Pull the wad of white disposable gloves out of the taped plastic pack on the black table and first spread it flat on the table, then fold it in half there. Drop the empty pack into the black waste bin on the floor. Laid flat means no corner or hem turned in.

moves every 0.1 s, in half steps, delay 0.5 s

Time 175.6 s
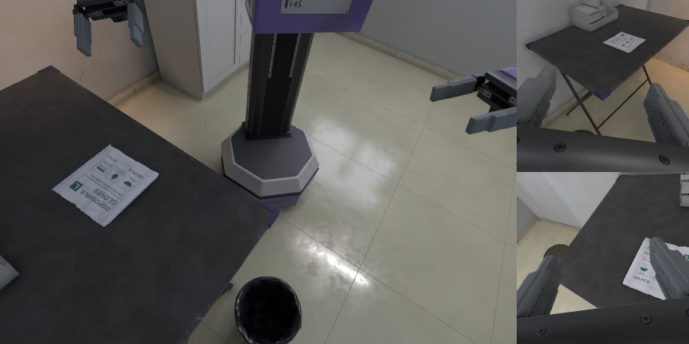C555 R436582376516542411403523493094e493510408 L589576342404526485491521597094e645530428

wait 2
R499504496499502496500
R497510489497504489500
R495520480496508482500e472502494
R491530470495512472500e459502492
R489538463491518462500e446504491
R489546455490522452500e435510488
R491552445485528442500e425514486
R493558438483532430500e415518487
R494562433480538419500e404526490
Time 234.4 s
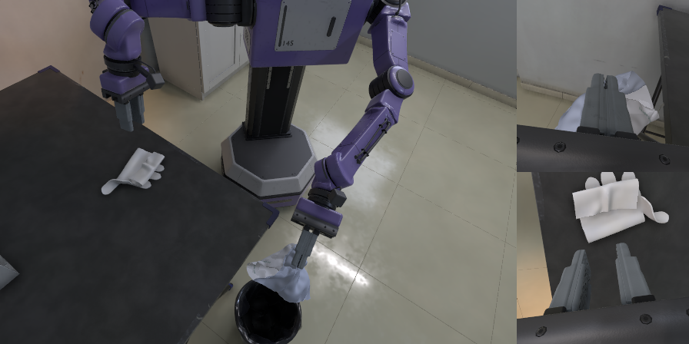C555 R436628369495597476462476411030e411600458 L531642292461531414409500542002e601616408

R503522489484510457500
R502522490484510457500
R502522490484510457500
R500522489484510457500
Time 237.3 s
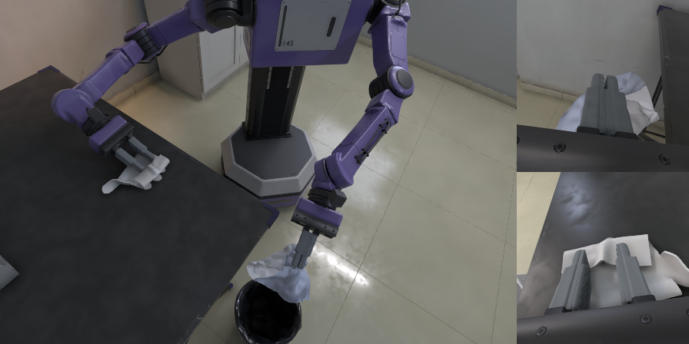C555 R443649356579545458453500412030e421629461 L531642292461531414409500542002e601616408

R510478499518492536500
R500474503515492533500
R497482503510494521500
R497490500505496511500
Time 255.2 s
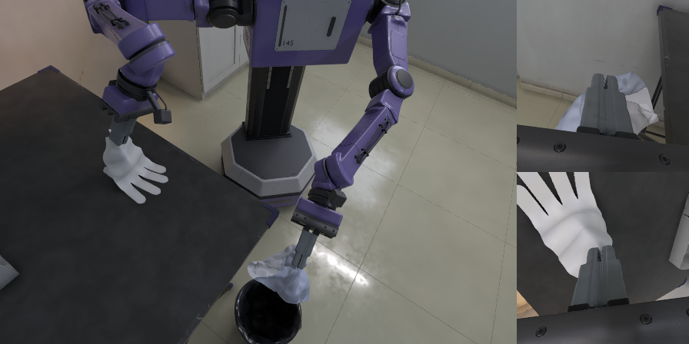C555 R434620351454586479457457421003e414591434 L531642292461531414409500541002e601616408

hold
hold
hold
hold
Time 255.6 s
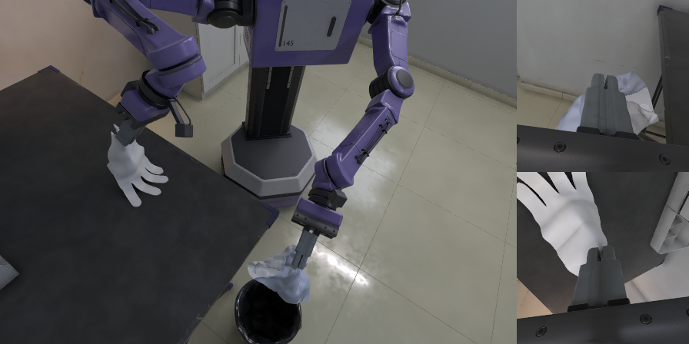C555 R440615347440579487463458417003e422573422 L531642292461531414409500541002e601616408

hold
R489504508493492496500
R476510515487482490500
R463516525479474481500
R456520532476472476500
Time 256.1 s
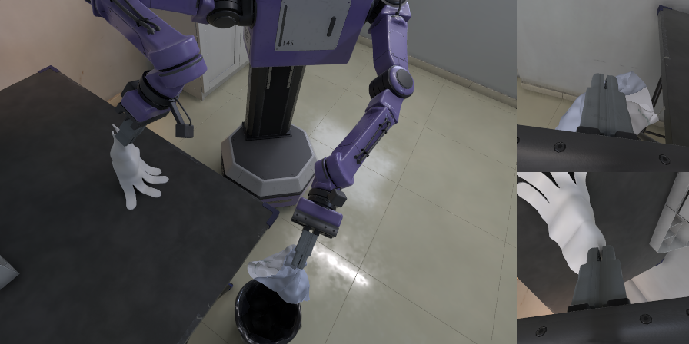C555 R440615347440579487463459417003e422572422 L531642292461531414409500542002e601616408

R453526543474478473500e467676604
R450530551475488474500e488668606
R445532561476500476500
R445532567476508476500
R448534567478512474500
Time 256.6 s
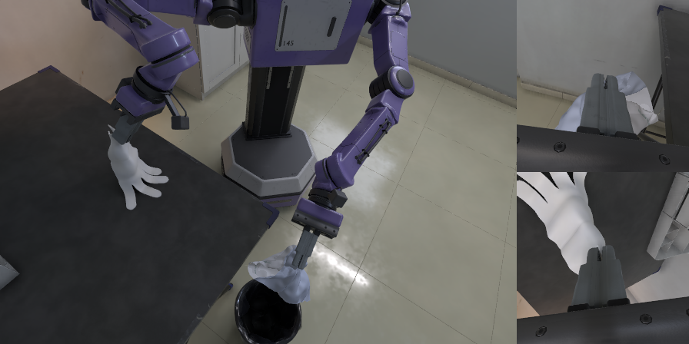C555 R437616349446581478468455417003e417580429 L531642292460531414409500542002e601616408

R451538567479516473500
R455540566482520473500
R458542566485526473500
R459544564488530473500
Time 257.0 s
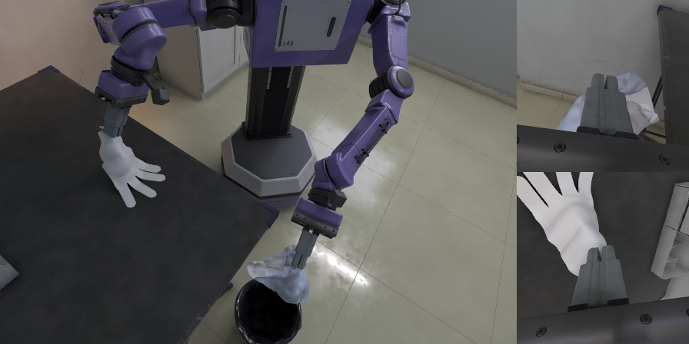C555 R429620357462584460468448421003e413609446 L531642292461531414409500541002e601616408

R459546564491532473500e551548565
R461546560493532470500e541528563
R461544554493532467500e534516556
R465538545498530466500e523508541
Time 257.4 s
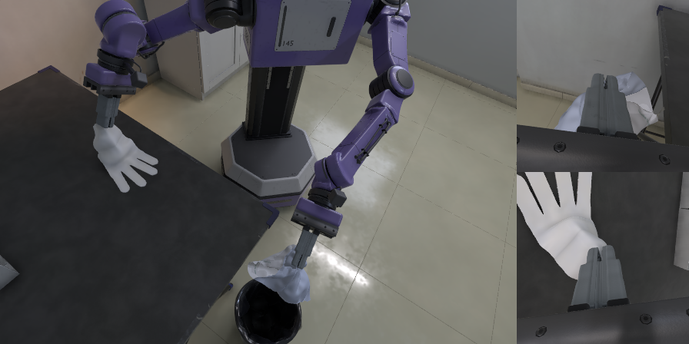C555 R420626368471583452454444431003e420628461 L531642292460531414409500542002e601616408

R471532533498526469500e515502530
R481522521500518480500
hold
hold
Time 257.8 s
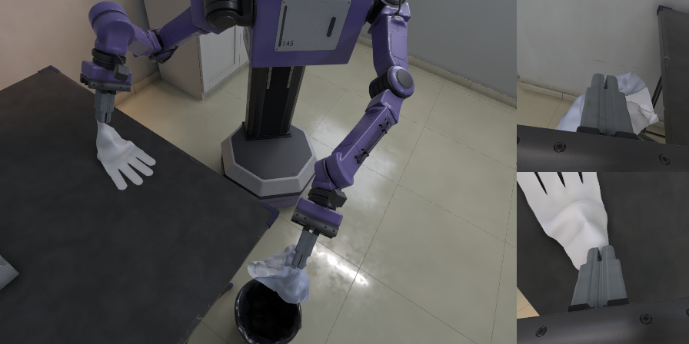C555 R413634379477584451435449444003e429638472 L531642292461531414409500542002e601616408

hold
hold
R507494490510500504500
R515486478520500512500
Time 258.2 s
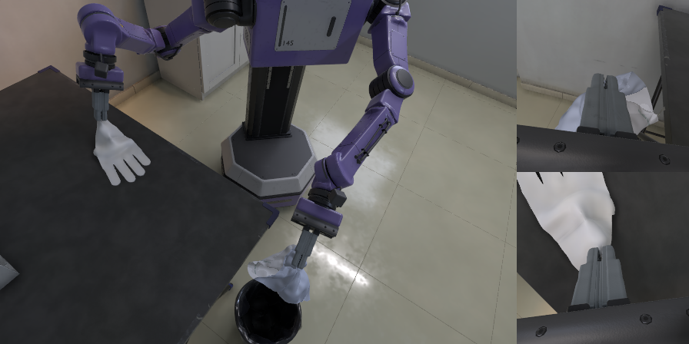C555 R408640385485587453419462456003e433639479 L531642292461531414409500542002e601616408

R523480466531500518500
R526476461535500522500
R528478459538500525500
R529480461536500526500
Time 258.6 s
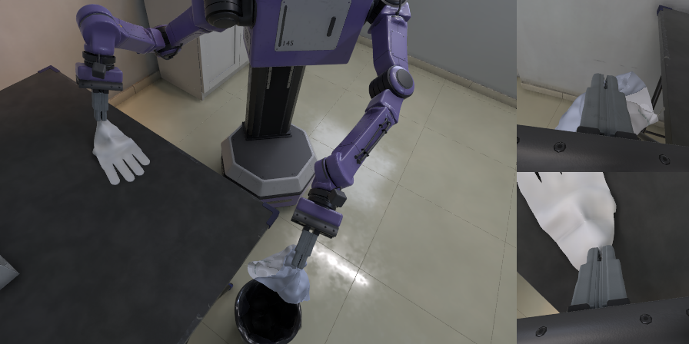C555 R408640385485587453418463457003e433639479 L531642292461531414409500542002e601616408

R528486462538500528500
R527490465536500529500
R525496468535500530500
R525498468535500530500
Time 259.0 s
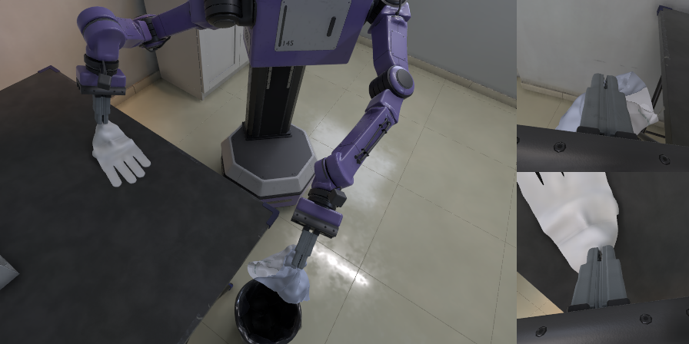C555 R411637380476592469421462451003e423628473 L531642292461531414409500541002e601616408

R525502468533500532500
R525504468535500530500
R526512467533498532500
R527518468533498532500
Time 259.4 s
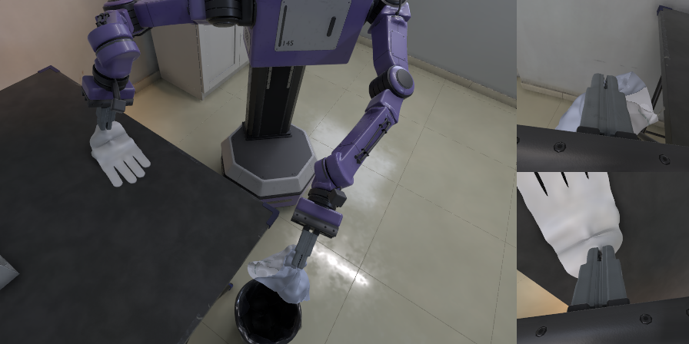C555 R415635374461591489427462443003e413610459 L531642292461531414409500541002e601616408

R529526467533498532500
R529530467532500530500
R527532468528500526500e553464399
R527532468524500522500e555464410
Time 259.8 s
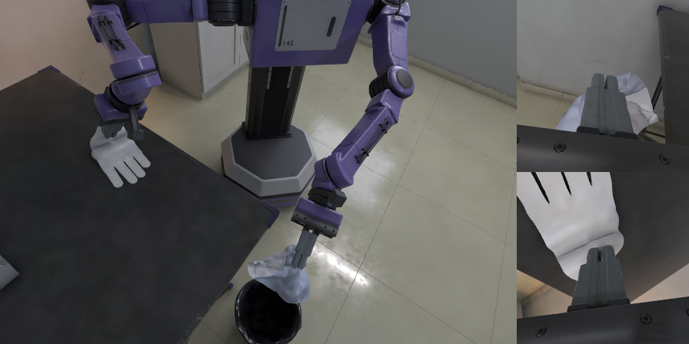C555 R419635369445583507434462435003e412597442 L531642292461531414409500541002e601616408

R526532469519500517500
R526530469515500513500
R529528469511500509500e548496443
R529528469e543496453
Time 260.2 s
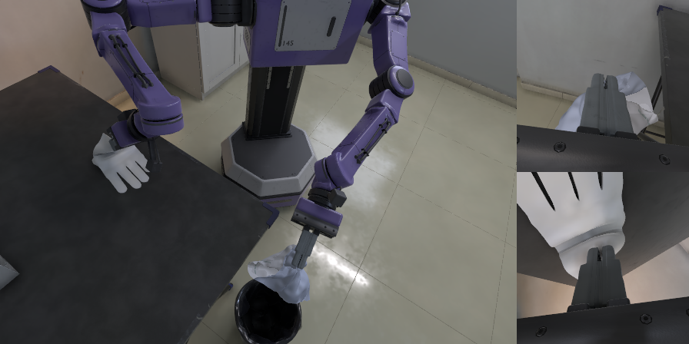C555 R424639364432571520441463428003e418589424 L531642292461531414409500541002e601616408

R530524471503498503500e540498458
R526520472e535498467
R519514482
hold
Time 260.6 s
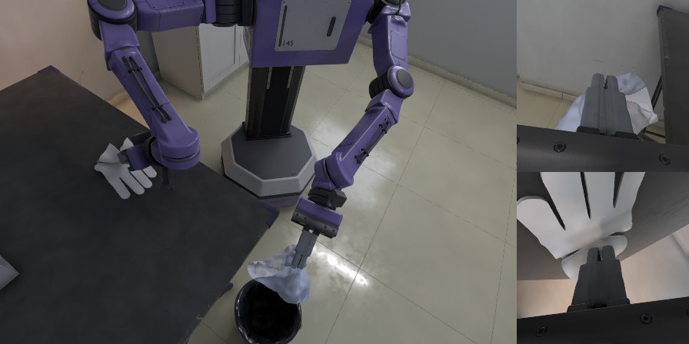C555 R428645358425559529444466424003e427585410 L531642292461531414409500541002e601616408

hold
hold
hold
R497484503497496497500
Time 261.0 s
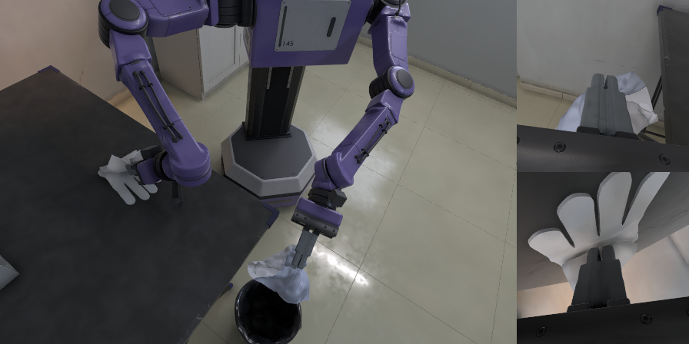C555 R433649353423556530446467423003e434584402 L531642292461531414409500541002e601616408

R491470506494490494500e475474529
R487450510490482490500
R486442511489478486500
R490434507489476486500
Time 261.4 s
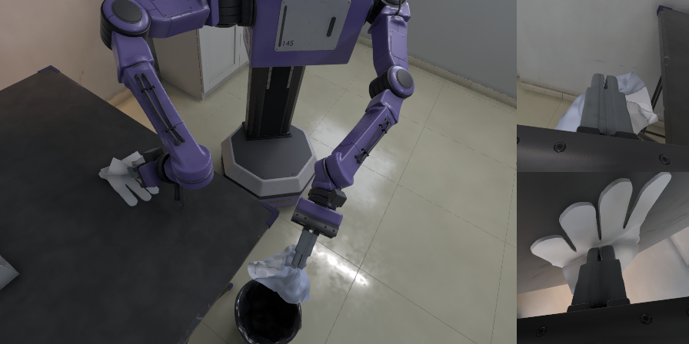C555 R434650352423556530446467423003e436584401 L531642292461531414409500542002e601616408

R496434501490476487500
R506438492493476493500
R517448480497478497500
R527472471503482503500
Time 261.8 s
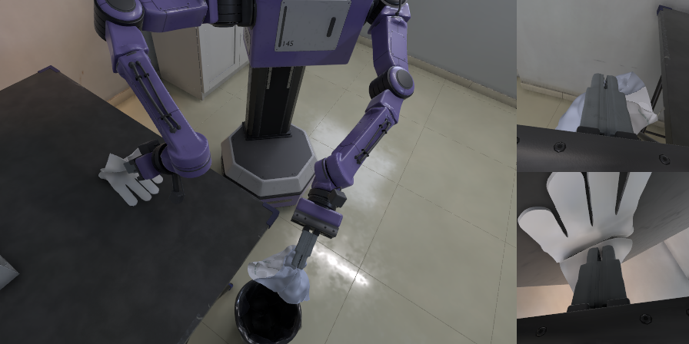C555 R432645353423560523450466420003e432582404 L531642292460531414409500542002e601616408

R535496464508486509500
R535514464511488512500
R533518468511490512500
R522514479
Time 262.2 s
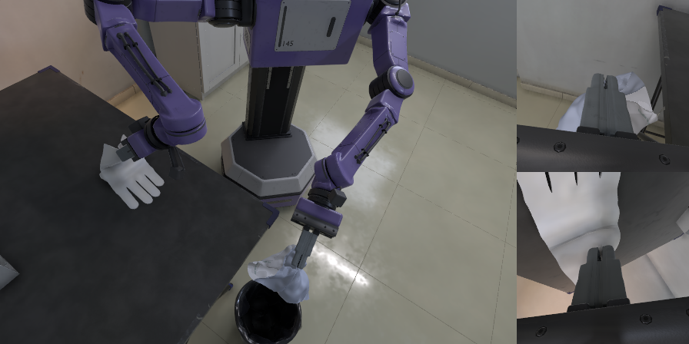C555 R432634353426567508459465416003e425578414 L531642292461531414409500542002e601616408

hold
hold
hold
hold
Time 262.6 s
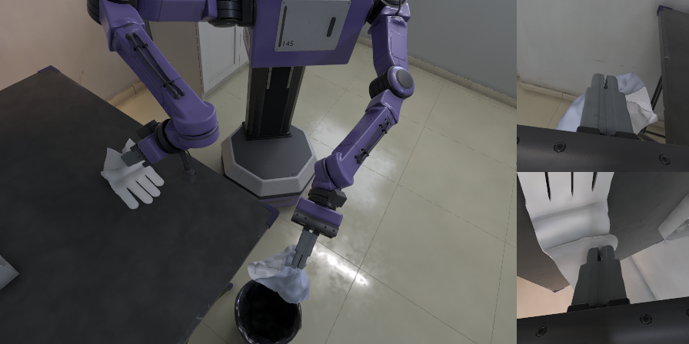C555 R436633348423564505467467412003e429575409 L531642292461531414409500541002e601616408

hold
R507510493501502501500
R514522486503506503500
R522534476504508507500
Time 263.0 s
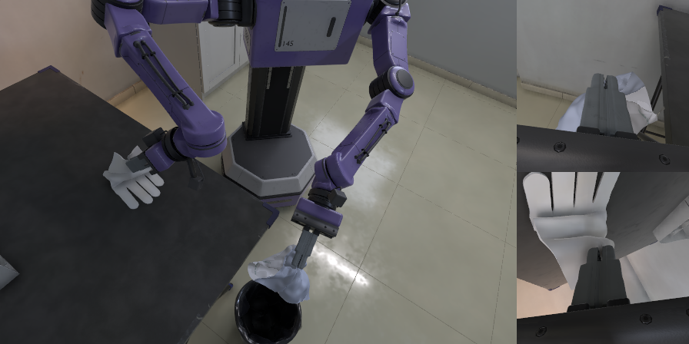C555 R439634345421561505470468410003e433575405 L531642292461531414409500542002e601616408

R525542471504510507500
R526542469503512506500
R527542471501514504500
R526540472500514503500
R526538475499514501500
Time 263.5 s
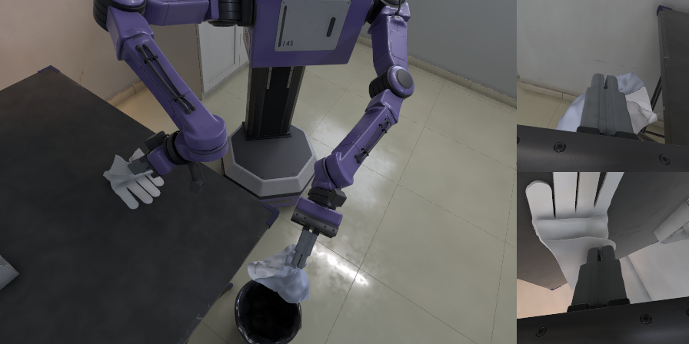C555 R440636344421560507468469410003e435576404 L531641292461531414409500541002e601616408

R523534475497512500500
R522528476497510500500
R514518483
hold
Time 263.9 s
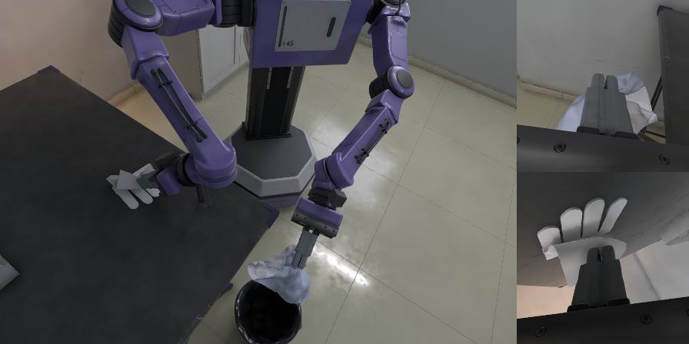C555 R445643339419557514463469412003e443579396 L531642292461531414409500541002e601616408

hold
hold
hold
hold
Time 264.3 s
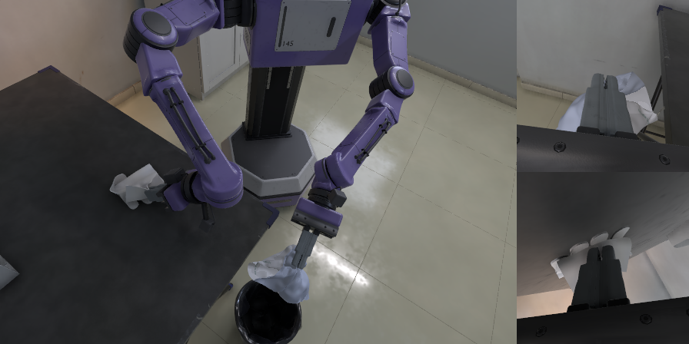C555 R448649335420557520457468416003e451584390 L531642292461531414409500541002e601616408

hold
R503500500
R509502494e506508497
R516504490e514512492
hold
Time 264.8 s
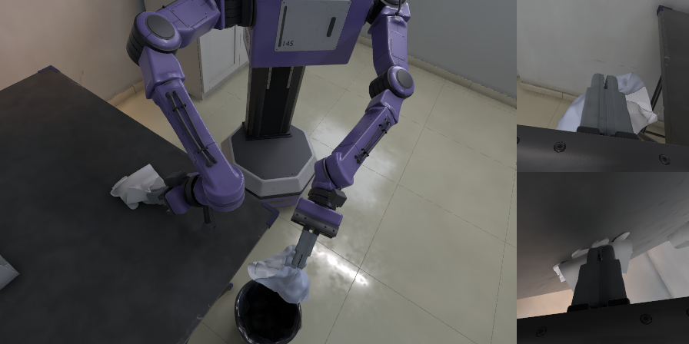C555 R449650334420557520457468416003e453585389 L531642292461531414409500542002e601616408

R509502494
hold
hold
hold
R500498500500500500527
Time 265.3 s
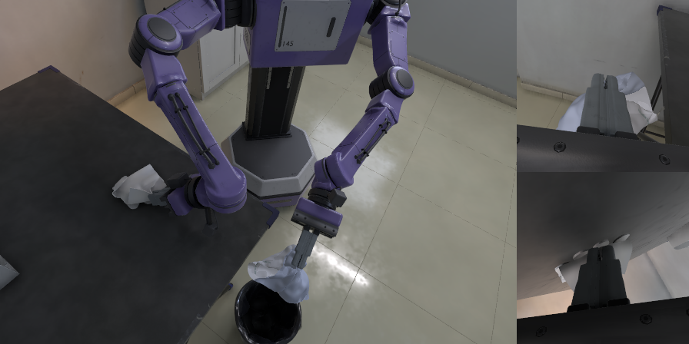C555 R451650333420557520457468416003e453586389 L531642292461531414409500542002e601616408

hold
hold
R500500500
hold
hold
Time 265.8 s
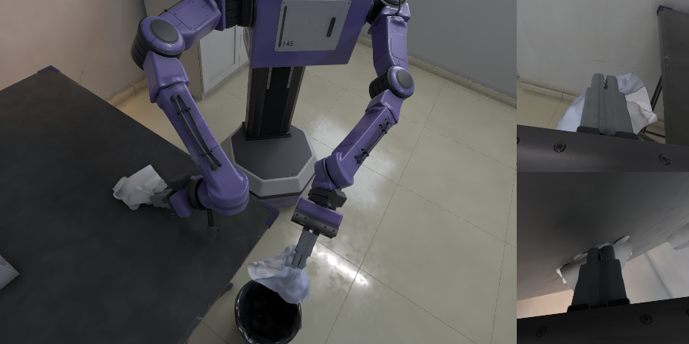C555 R451650333420557520457468416003e455587388 L531642292461531414409500542002e601616408

R506494497499500499500
R517482492496500496500
R526470486489502488500
R527460485482504481500
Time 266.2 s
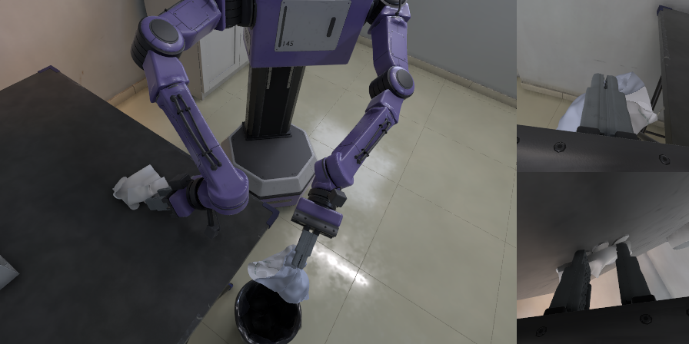C555 R451650333420557520457468416030e455587388 L531642292461531414409500542002e601616408

R519456490475506474500
R506456494472508468500
R496460501469510466500
R491464503471510464500
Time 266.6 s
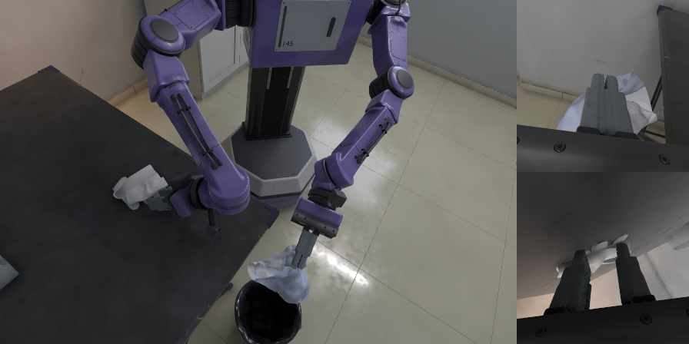C555 R453649332421558519456468416030e455586388 L531642292461531414409500542002e601616408

R489468505471510464500
R486472508472508463500
R480478514475506460500
R476486521478504460500
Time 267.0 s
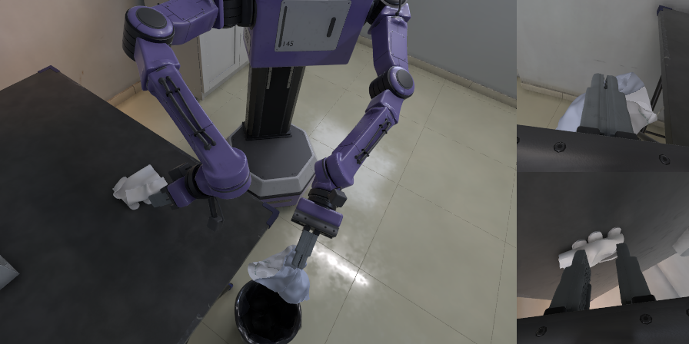C555 R455642330431571513448464422030e450583391 L531642292460531414409500542002e601616408

R471492525481502457500
R468496528481500457500
R467498529482498456500
R468498531482498456500
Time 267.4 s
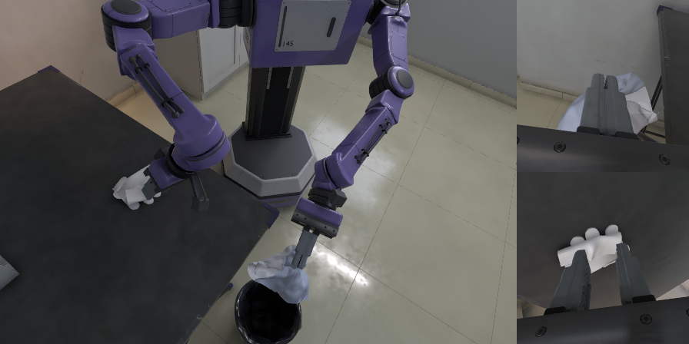C555 R454637331448586502437464432030e438584399 L531642292461531414409500542002e601616408

R468498531484498457500
R468496531482498456500
R468496531482498456500
R468494531482496456500
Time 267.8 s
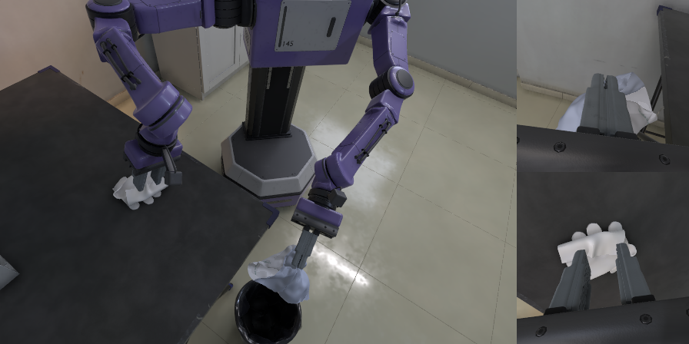C555 R449635335471595492428473436030e426588411 L531642292461531414409500542002e601616408

R470496529482496459500
R473494526484498463500
R478496521488500470500e486502555
R487496513
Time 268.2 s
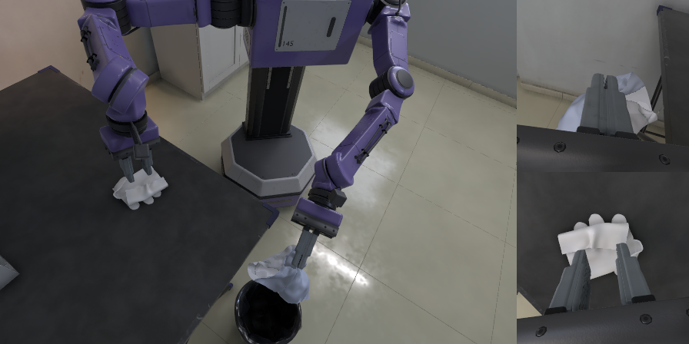C555 R443635340495598482424485437030e417591426 L531642292461531414409500542002e601616408

hold
hold
hold
hold
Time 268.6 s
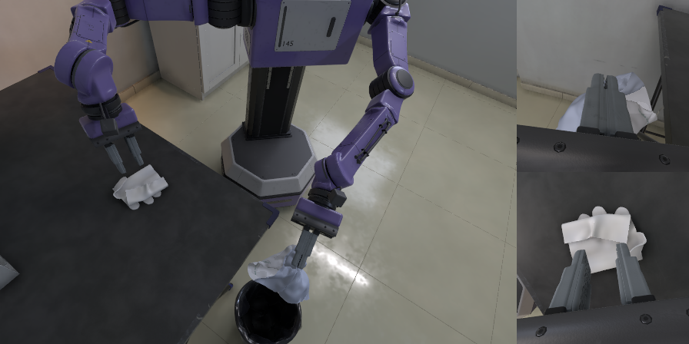C555 R438634345519594472423497437030e412593440 L531642292461531414409500542002e601616408

R501502499503510497540
R504504496506522494500
R509508494507534493500
R510508493509540492500
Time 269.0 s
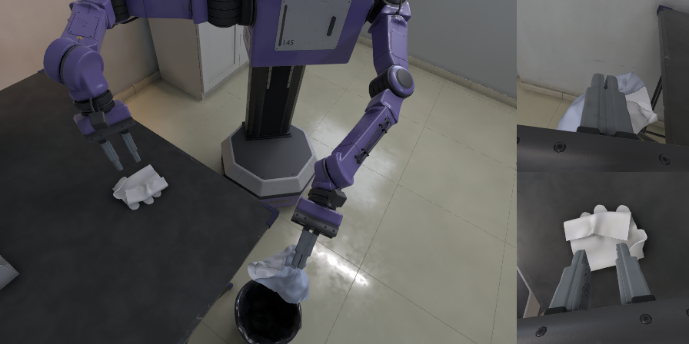C555 R437634346524593471422500437030e412593445 L531642292461531414409500542002e601616408

R510510493510544490500
R510508493510546490500
R510510493510546490500
R511510492510546490500
R510510493510544490500
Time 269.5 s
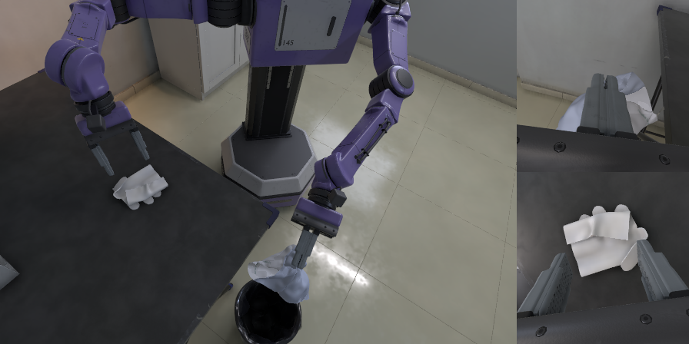C555 R438634345523593471417503445070e412593444 L531642292461531414409500542002e601616408

R510508493510546490500
R510508493510546490500
R510508493512546489500
R510510493512544489500
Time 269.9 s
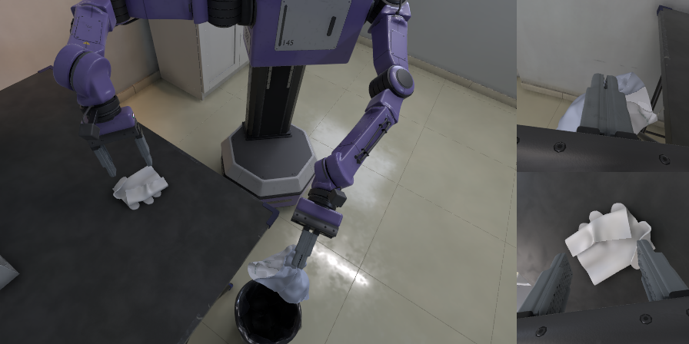C555 R439636344520593470406511469070e412593443 L531642292461531414409500542002e601616408

R510510493512544489500
R510510493510546490500
R510508493510546490500
R510508493510546490500
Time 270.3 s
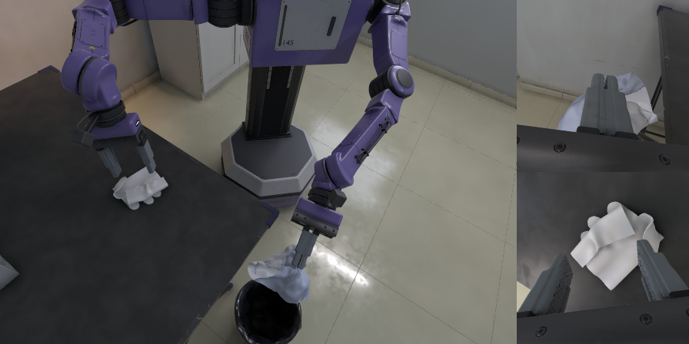C555 R441638343518594471402517495070e412593441 L531642292461531414409500542002e601616408

R510508493510546490500
R510510493510546490500
R511510495510546490500
R511510495510544490500
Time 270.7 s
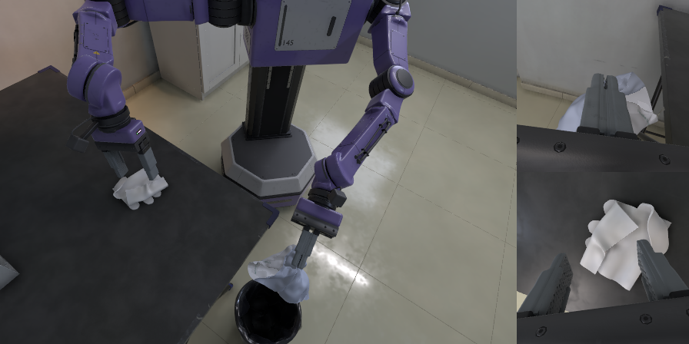C555 R443639342517595473405523522070e413593438 L531642292461531414409500542002e601616408

R511508495510544490500
R510508493510544490500
R510510493510544490500
R510522493509538492500
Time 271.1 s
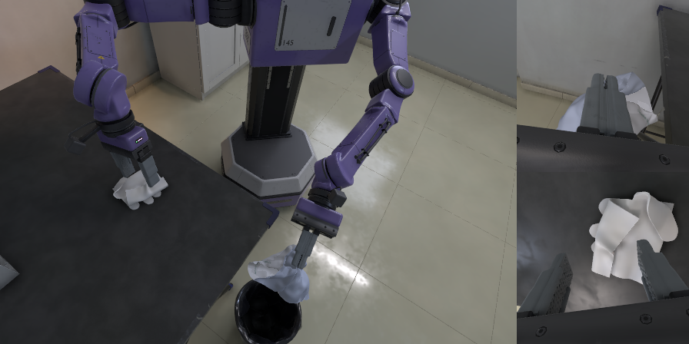C555 R444641341515595474416526548070e413592436 L531642292461531414409500542002e601616408

R510532493506528494500
R510536490504516496500
R509532486
R512518480e507506479
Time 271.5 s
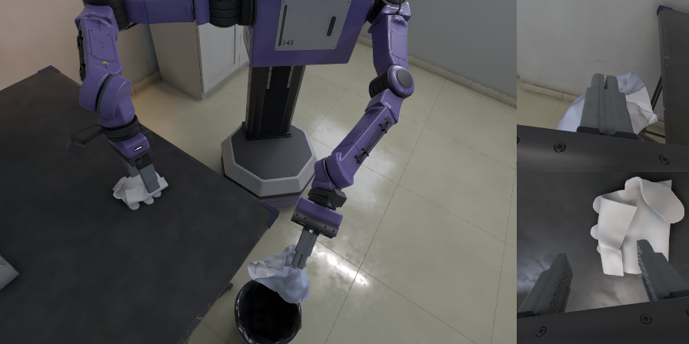C555 R446642340514596476433527569070e414592433 L531642292461531414409500541002e601616408

R515506478e508506473
R517492475e509504472
R517486475e509500472
R517486472e510498470
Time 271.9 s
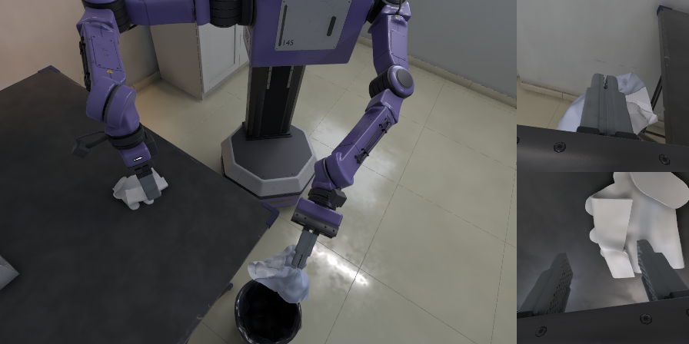C555 R448647338513597478448526582070e415592431 L531642292461531414409500542002e601616408

R519492471e513498468
R519500468e515500466
R520510469
R517516472
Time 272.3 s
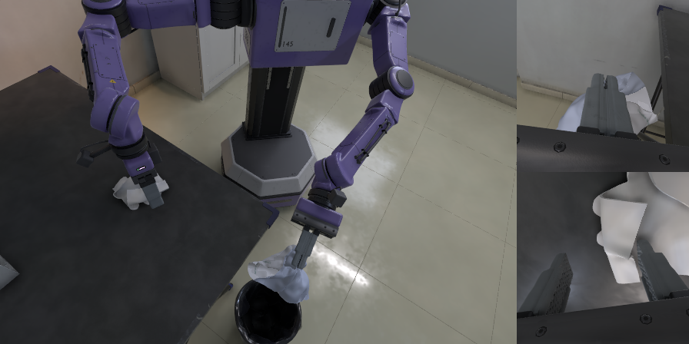C555 R449649335514597478449526582070e416593427 L531642292461531414409500541002e602616408

R516518476
R510512485
hold
R501502499
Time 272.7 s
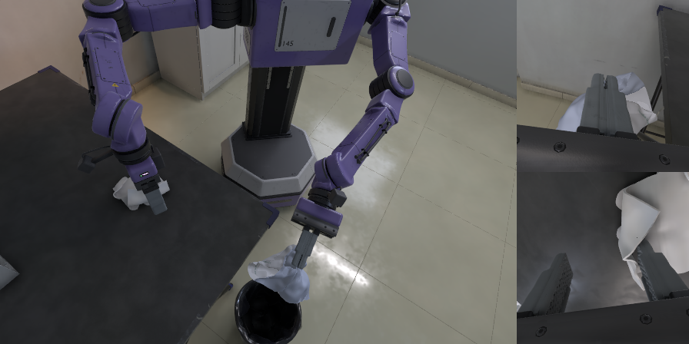C555 R453647331514597478449526582070e419593422 L531642292461531414409500542002e601616408

hold
hold
hold
R499482501
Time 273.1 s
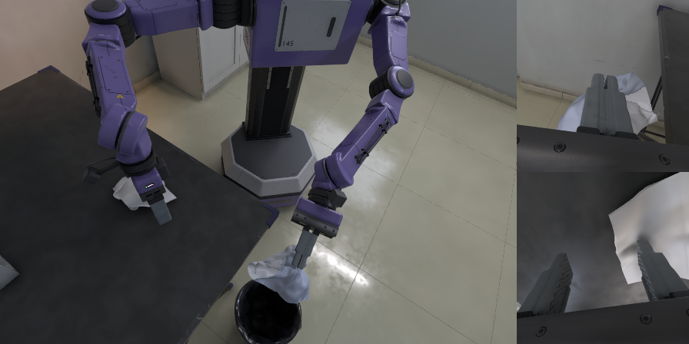C555 R456650326514597478449526582070e421593417 L531642292461531414409500541002e601616408

R493468504
R472456511
R446460519
R422470525
R408484531
